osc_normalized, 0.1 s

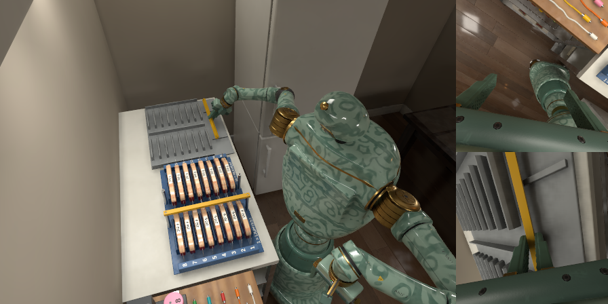R 63 -782 38, 51 -37 -78, -74 27 -61, 12. L 343 275 245, 0 0 -100, 0 -100 0, 110. Base. Camera 747 346 1131, -40 -56 -72, -81 58 0

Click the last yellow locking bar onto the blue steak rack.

[-0.010, 0.002, -0.004, -0.023, -0.052, 0.001, 0.85, 0.000, 0.000, 0.000, 0.000, 0.000, 0.000, -1.00, 0.000, 0.000, 0.000]
